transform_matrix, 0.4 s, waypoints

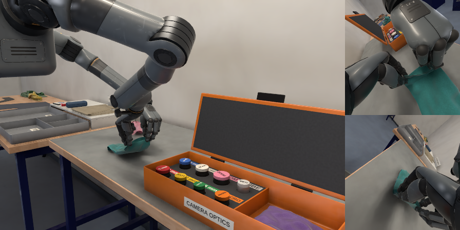R 405 -29 73, 14 -1 -99, 4 100 0, 0, tips 15 37 124, 24 51 125, 6 50 125, -14 43 56. L 498 -37 71, -10 0 -99, 6 100 -1, 0, tips 17 -36 124, 24 -52 125, 6 -48 125, -14 -42 56. Camera -159 -885 397, 67 71 -21, 73 -68 0
right matrix: -0.989 0.044 0.142 0.405 0.044 0.999 -0.008 -0.029 -0.142 -0.002 -0.990 0.073; gripper: 0.000; thumb: 0.015 0.037 0.124; index: 0.024 0.051 0.125; middle: 0.006 0.050 0.125; ring: -0.014 0.043 0.056
left matrix: -0.993 0.060 -0.102 0.498 0.060 0.998 -0.001 -0.037 0.102 -0.007 -0.995 0.071; gripper: 0.000; thumb: 0.017 -0.036 0.124; index: 0.024 -0.052 0.125; middle: 0.006 -0.048 0.125; ring: -0.014 -0.042 0.056

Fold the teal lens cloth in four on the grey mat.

right matrix: -0.989 0.045 0.140 0.400 0.044 0.999 -0.009 -0.077 -0.140 -0.002 -0.990 0.058; thumb: 0.019 0.058 0.116; index: 0.023 0.039 0.120; middle: 0.006 0.040 0.120; ring: -0.013 0.042 0.056
left matrix: -0.993 0.059 -0.099 0.493 0.059 0.998 -0.001 -0.084 0.099 -0.007 -0.995 0.057; thumb: 0.018 -0.057 0.117; index: 0.023 -0.043 0.121; middle: 0.006 -0.040 0.120; ring: -0.013 -0.042 0.057
